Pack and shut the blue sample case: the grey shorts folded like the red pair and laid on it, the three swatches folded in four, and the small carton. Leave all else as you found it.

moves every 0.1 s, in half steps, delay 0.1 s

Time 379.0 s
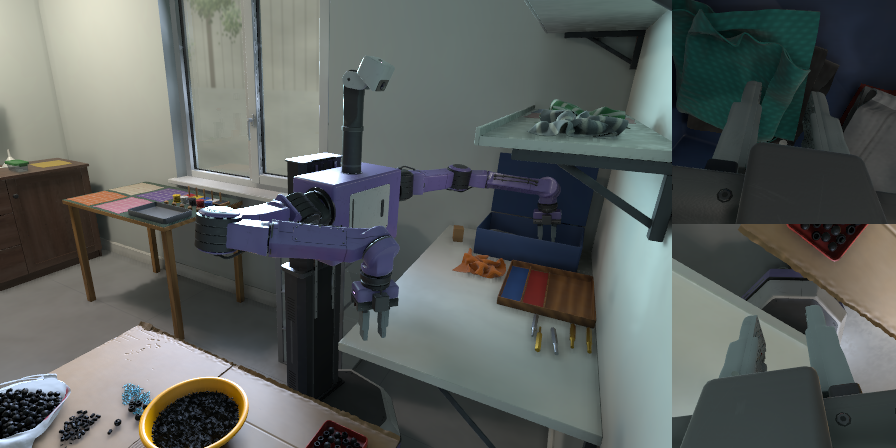C519 R524638445500600500403500474033e441575447 L713648620513599496413514547034e623587636

L492538494
L498530499
L500520500
L500512500
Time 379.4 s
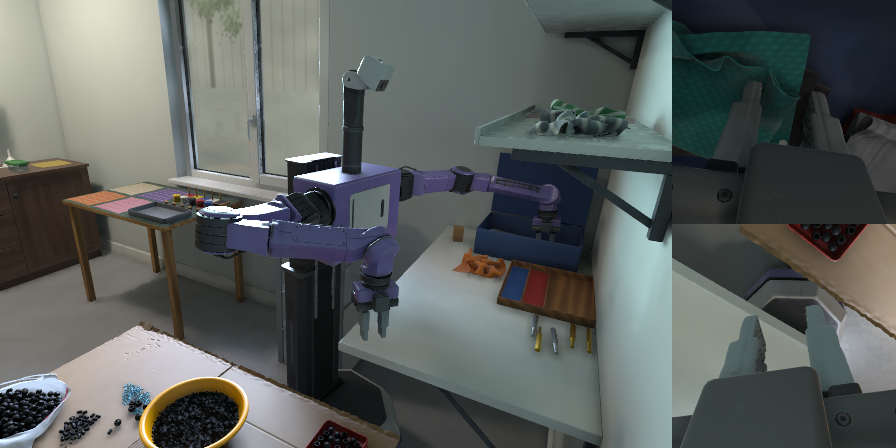C519 R524638445500600500403500474033e441575447 L712655618509599496412510546034e624588633

L500510500500500500492
L504506499498500499500
L507504496496500495485
L509500495495500491500
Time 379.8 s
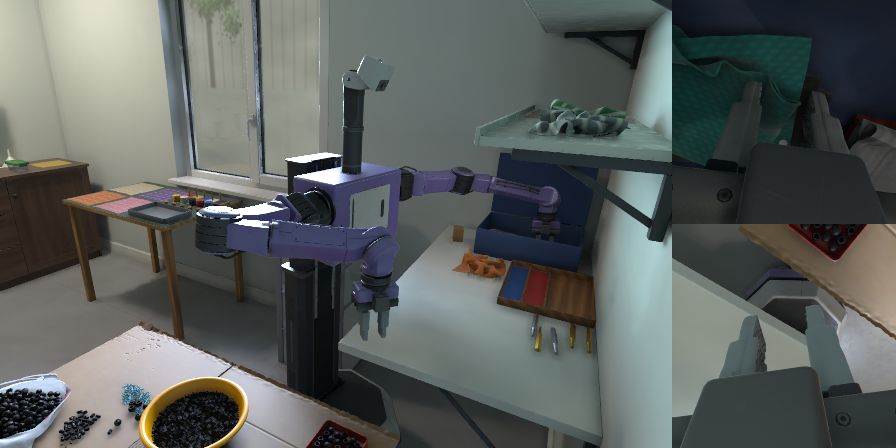C519 R524638445500600500403500474033e441575447 L712656618509599496412510546034e625589633

L509500495495500489477
L509498495495500489500
L509498495495500489480
L509498495495500489500
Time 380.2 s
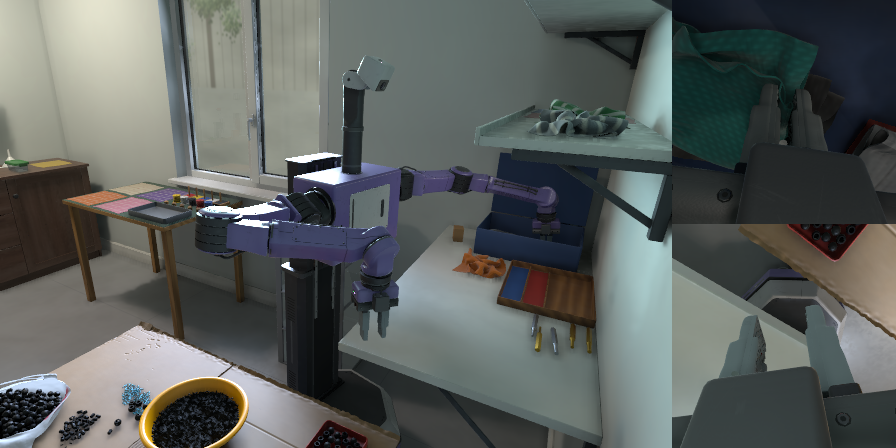C519 R524638445500600500403500474033e441575447 L714657617516598492413518545003e623589635

L509498495495500491500
L507500496496500493500
hold
L500500500
